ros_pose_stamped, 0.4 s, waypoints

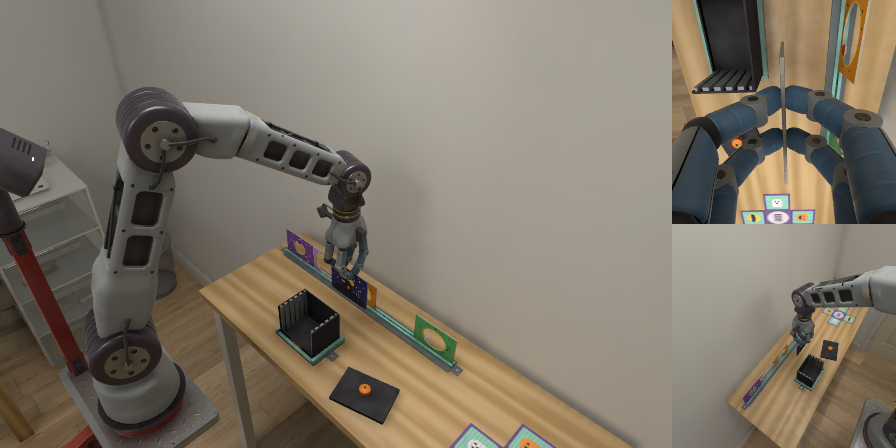R 765 -134 1027, 0 0 -100, 100 0 0, 0, tips 18 -7 146, 18 6 146, -18 6 146, -18 -6 146. Camera 160 -731 1767, 56 59 -58, 72 -70 -1
pose: {position: {x: 0.7647, y: -0.1342, z: 1.0275}, orientation: {x: 0.708, y: 0.706, z: -0.002, w: 0.001}}
gripper: {position: 0.0000}
thumb: {thumb_x: 0.0184, thumb_y: -0.0066, thumb_z: 0.1457}
index: {index_x: 0.0184, index_y: 0.0062, index_z: 0.1459}
middle: {middle_x: -0.0184, middle_y: 0.0064, middle_z: 0.1461}
ring: {ring_x: -0.0184, ring_y: -0.0064, ring_z: 0.1461}

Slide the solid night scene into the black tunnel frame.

pose: {position: {x: 0.7160, y: -0.0824, z: 1.0205}, orientation: {x: 0.708, y: 0.706, z: -0.002, w: -0.002}}
thumb: {thumb_x: 0.0184, thumb_y: 0.0110, thumb_z: 0.1358}
index: {index_x: 0.0184, index_y: -0.0203, index_z: 0.1300}
middle: {middle_x: -0.0184, middle_y: -0.0206, middle_z: 0.1300}
ring: {ring_x: -0.0184, ring_y: 0.0202, ring_z: 0.1300}
